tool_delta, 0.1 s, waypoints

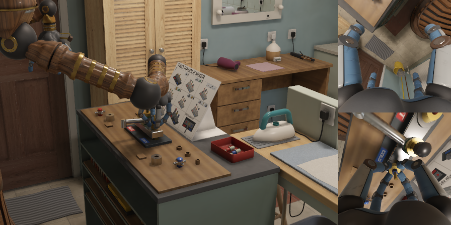R -68 781 1970, -5 99 12, 98 2 22, 26, tips 0 -24 178, 23 -2 179, 3 22 177, -22 1 177. L -577 600 2293, 0 100 0, 43 0 -90, 195, tips 0 110 179, 110 0 179, 0 -110 179, -110 0 179. Base. Camera 884, 0 35 94, 100 1 0

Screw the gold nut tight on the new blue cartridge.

R501498503495490540486t500512494i481505489m495483491r515497492 L500500500 B499499500
